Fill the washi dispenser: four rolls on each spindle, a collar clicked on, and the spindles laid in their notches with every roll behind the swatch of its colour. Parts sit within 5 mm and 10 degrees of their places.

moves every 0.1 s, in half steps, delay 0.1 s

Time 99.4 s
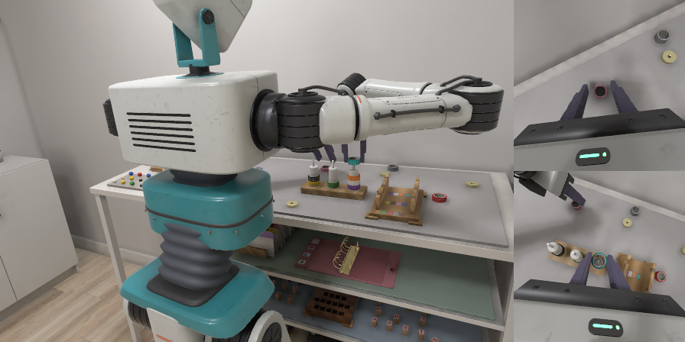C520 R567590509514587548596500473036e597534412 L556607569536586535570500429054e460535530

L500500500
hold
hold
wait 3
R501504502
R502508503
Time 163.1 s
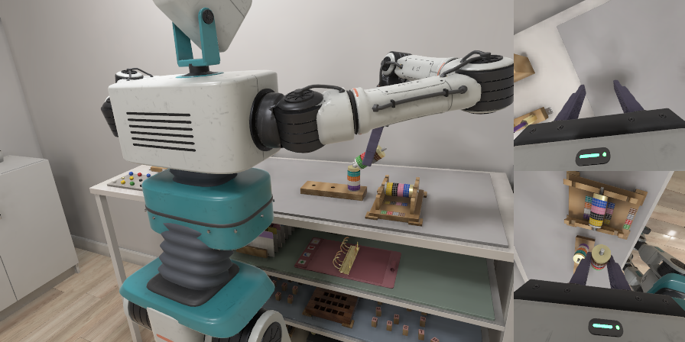C520 R573584486471595515462503408037e597525401 L478597572517596520576500435068e394520540

R525508467512504533500
R527510466512504533500
R526516464512504533500
R526520464512504533500
R527532466513504532500
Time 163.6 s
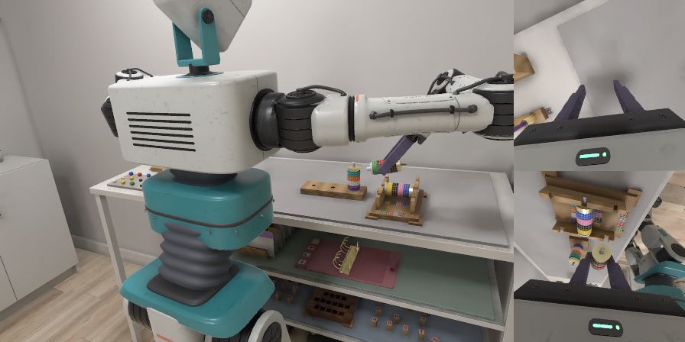C520 R580587477446580526458501409037e595531388 L478597572517596520576500435068e394520540

R525544470511504529500
R516548481506502518500
R505544494
R499528498
hold
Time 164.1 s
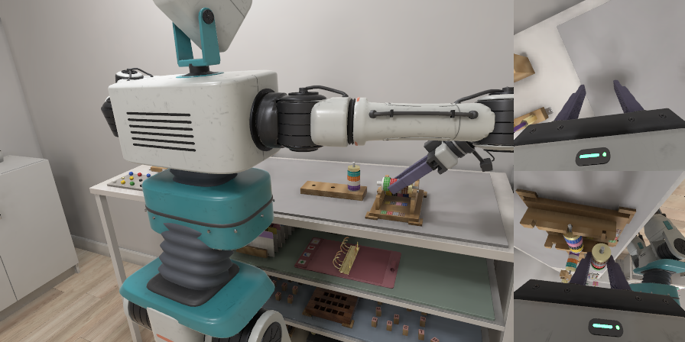C520 R584598472433567533456500410037e594536385 L478597572517596520576500435068e394520540

hold
hold
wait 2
R500498500501500502500
hold
hold
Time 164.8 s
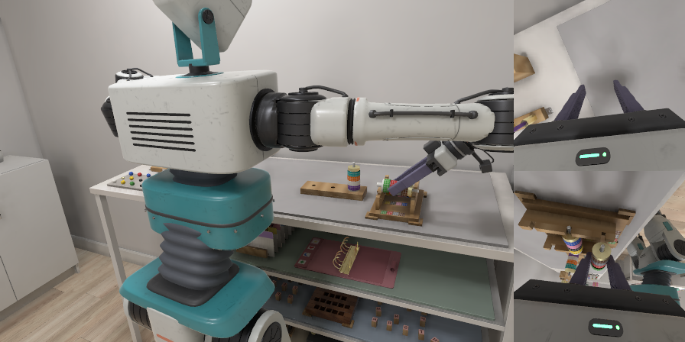C520 R584599472433567533456500410037e594536385 L478597572517596520576500435068e394520540

R498504501502500506500
R497506502507500513500
R498510501
R500510500e502496503
R498508501
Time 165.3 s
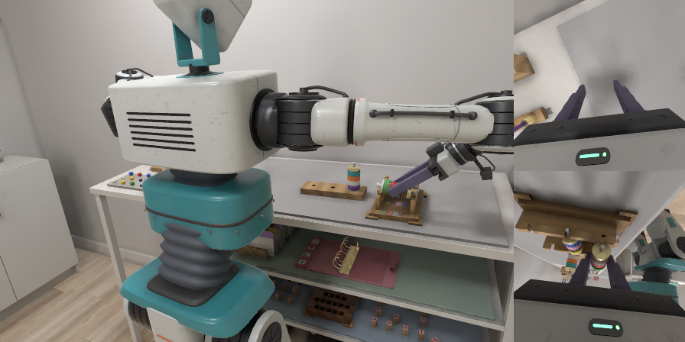C520 R583600472430562535456500410037e595537386 L478597572517597520576500435068e394520540

R497506502501500502500
R497512500501500504500
R502516499503500508500
R502518499504500509505
R502522499504500509500
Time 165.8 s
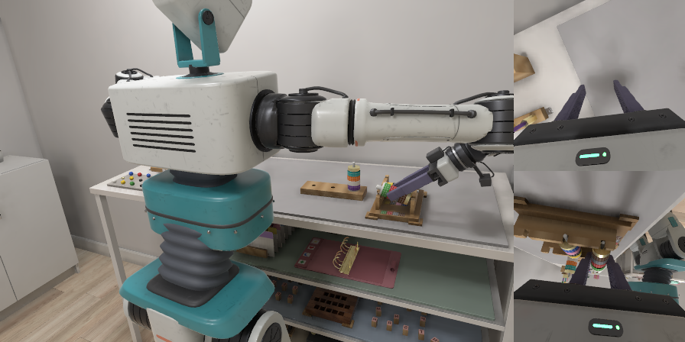C520 R583603472428559536456500410037e595537388 L478597572517596520576500435068e394520540

R502526499502500506500
R502524499500500503500
R502518499500500500500
hold
hold
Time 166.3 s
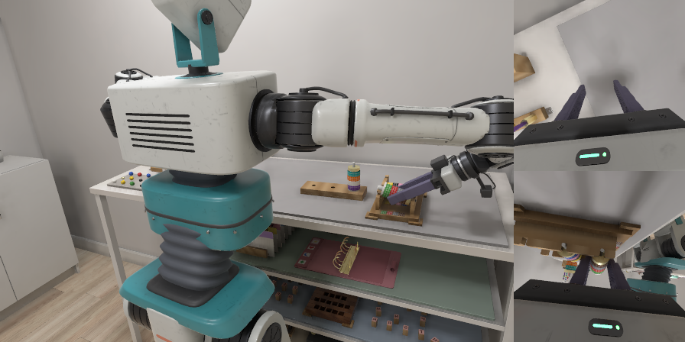C520 R583605472424553538456501410037e595540390 L477597572517596520576500435068e394520540

hold
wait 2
R502488499
R502464499
R500448500
R499454498
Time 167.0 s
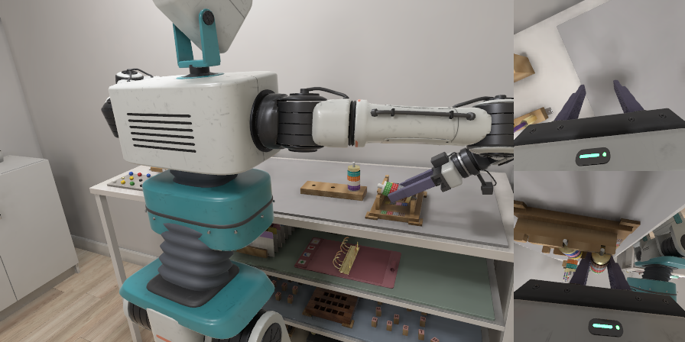C520 R584600472424554538456500410036e595538388 L478598572517597520576500435068e394520540

R498474501
R500492500
hold
hold
R500500500
hold
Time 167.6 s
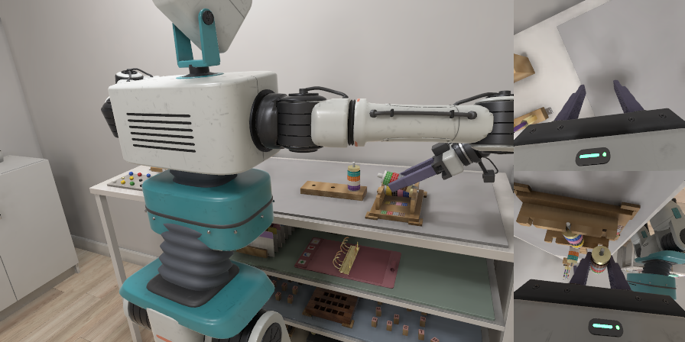C520 R583596472424553538456500410036e595537387 L478597572517596520576500435068e394520540

hold
R500502500496500495500
R502502499495500489500
R502502499491500481500
R502504499488500477500
R503504498486500473500
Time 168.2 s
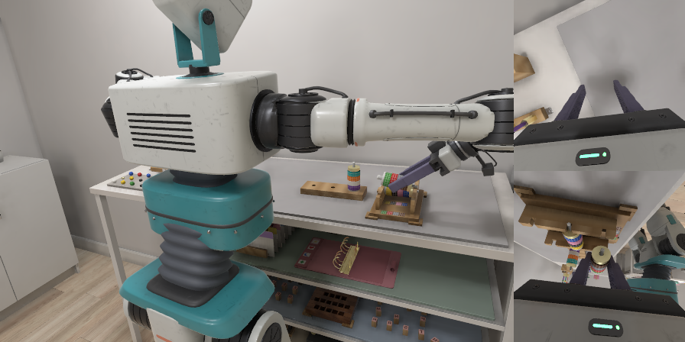C520 R584596472430563534456500410036e595536385 L478597572517597520576500435068e394520540

R506504498487500472500
R506504498488500474500
R503504498489500478500
R502510499493500483500
R502514499496500491500
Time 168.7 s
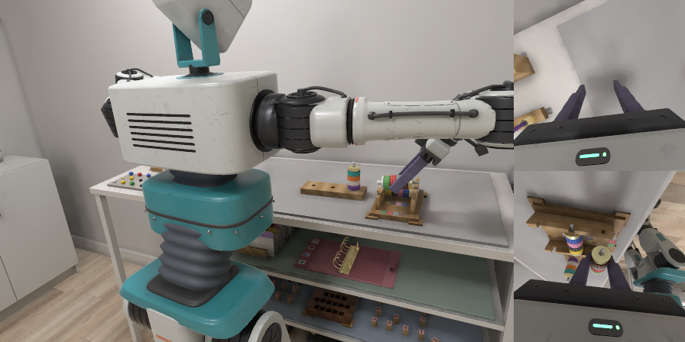C520 R585598471449582526456500410036e594533384 L478597572517597520576500435068e394520540

hold
hold
R500500500500500500500
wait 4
R497506502501500502500
R495514504502500503500
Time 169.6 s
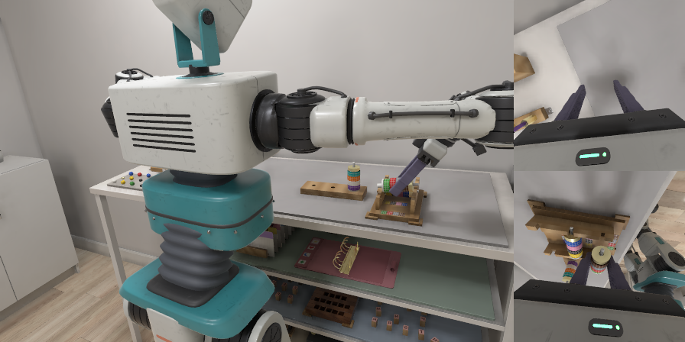C520 R585599471450583525455500410036e594533384 L478597572517596520576500435068e394520540

R497516502
R500512500
R500510500
R498508501
R498510501501500504500
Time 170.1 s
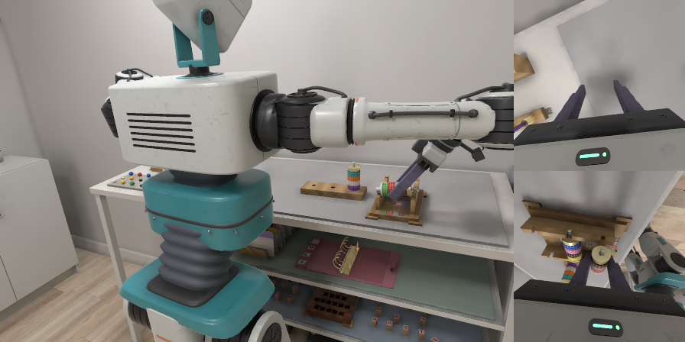C520 R584603471449582526455500410036e594534384 L478597572517596520576500435068e394520540

R500514500503500508500
R502518499504500509500
R502520499506500508500e502500503
R503518500506502508500
R500512500503500508500
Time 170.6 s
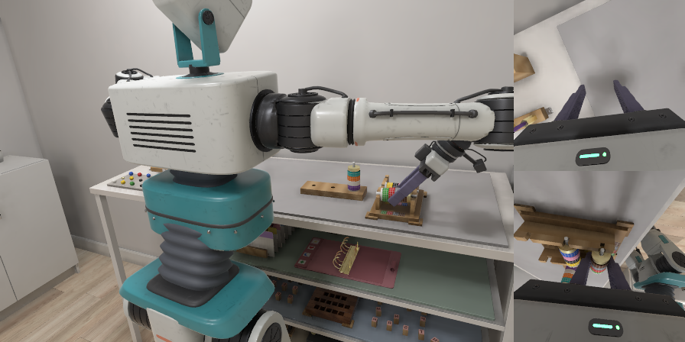C520 R584607471444578528456500410036e595535385 L478597572517596520576500435068e394520540

R500508500
R500502500500500500500
hold
hold
hold
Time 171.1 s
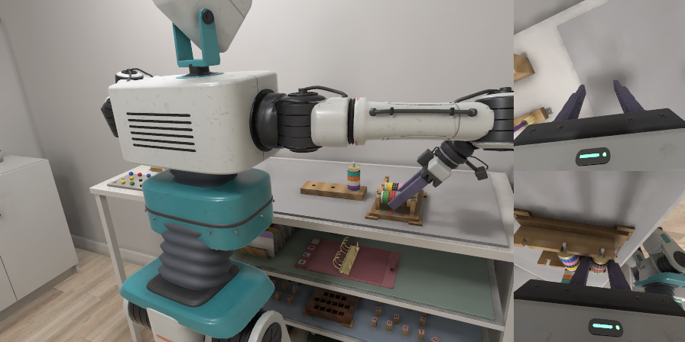C520 R584609471441575529455500411036e595536386 L478597572517596520576500435068e394520540

R500500500500500500511
hold
hold
hold
hold
hold
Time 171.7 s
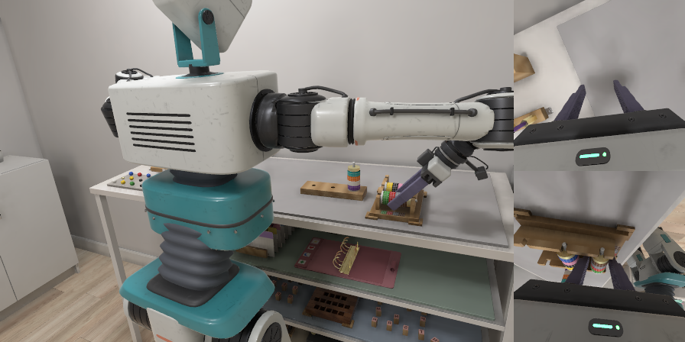C520 R584609471441575529455500411047e595536386 L478597572517596520576500435068e394520540

R500490500499500498500
R500466500498500494500
R501442502495498486500
R498430504490496475500
R497430510487496468500
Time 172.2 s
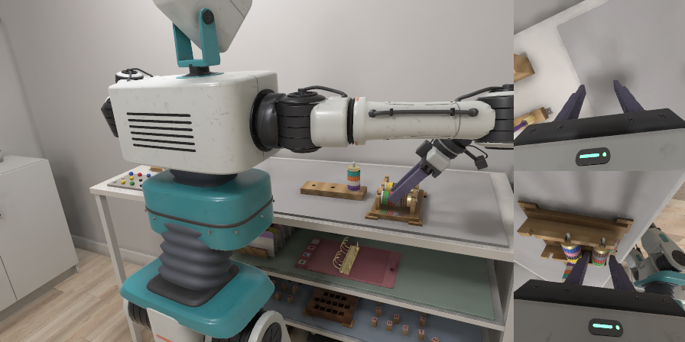C520 R584602472445579528456501410047e594534384 L478597572517596520576500435068e394520540

R492438516487496465500
R488448521487496465500
R483458527487496465500
R478466531487496465500e506462560
R474472536487496465500e504462574
